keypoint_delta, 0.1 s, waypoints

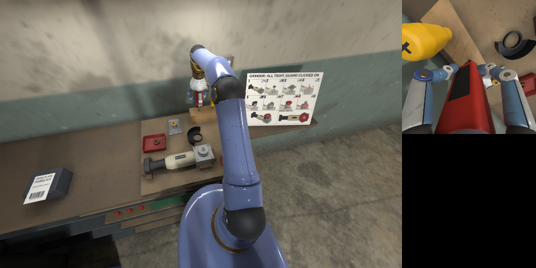R -13 541 663, -1 100 -1, -76 -1 -65, 40, tips 0 -31 145, 23 12 146, -23 15 146. Base. Head -14 52. Camera 697, 0 78 62, 100 0 0

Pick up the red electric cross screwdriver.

R501444499488501493510501511t500532484i463479472m536476473 B500500500 E499500
